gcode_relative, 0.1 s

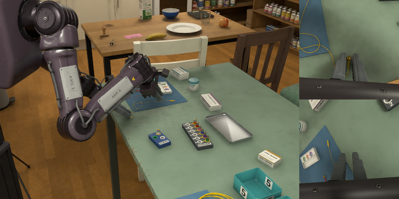R 393 -444 101, 50 -27 -82, -87 -10 -49, 12. L 359 -318 18, 25 -73 -64, -95 -32 0, 12. Camera -760 -753 731, 84 26 -48, 28 -96 -2

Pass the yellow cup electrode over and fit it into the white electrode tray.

T2 G91 G1 X-0.1 Y0.0 Z-0.9
